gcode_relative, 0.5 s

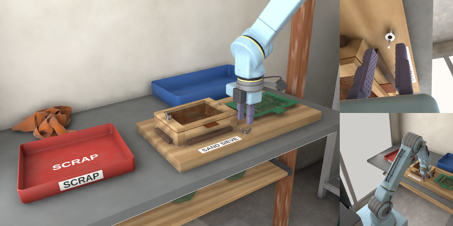R 555 24 878, 0 0 -100, -100 4 0, 27. Camera 3 541 1230, 82 -41 -40, -48 -88 -7

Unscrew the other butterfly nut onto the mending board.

G91 G1 X38.6 Y63.5 Z44.1 A-0.1 B-0.1 C-22.8 S27.0
